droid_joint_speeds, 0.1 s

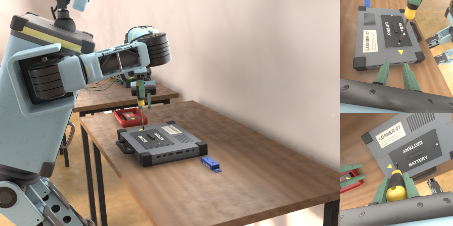R joints 122 -12 -90 88 -84 89 102, 359 153 206, 4 0 -100, -5 -100 -1, 33. L joints 56 76 -45 111 -56 69 -80, 381 280 119, -11 -76 -64, -99 15 -1, 30. Torso joints 433. Base. Camera 172 -1446 584, 18 94 -28, 98 -20 -5

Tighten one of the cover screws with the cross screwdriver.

[-0.09, 0.04, 0.07, 0.08, -0.09, 0.00, -2.15, 1.00, 0.00, 0.00, 0.00, 0.00, 0.00, 0.00, 0.00, 0.73, 0.000, 0.000, 0.000, 0.00]
